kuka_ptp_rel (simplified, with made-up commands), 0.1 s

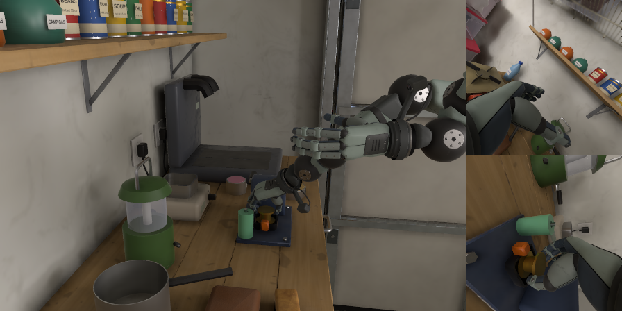R joints 104 -12 17 56 43 -3 -18, 680 -163 920, 4 -47 -88, 100 -1 5, 41, tips 12 12 105, 17 66 105, 3 65 105, -10 60 102. L joints 142 21 42 125 64 61 115, 582 150 1236, 85 -53 7, -53 -84 11, 81, tips 13 10 103, 18 -89 104, 3 -89 105, -11 -90 102. Torso joints 772. Camera 614 797 1392, 15 -94 -31, -99 -16 0

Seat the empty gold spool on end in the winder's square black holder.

R: PTP_REL {A1 -0.39, A2 -0.09, A3 -0.12, A4 -0.39, A5 -0.04, A6 0.00, A7 0.00}
R: GRIP(26.4)
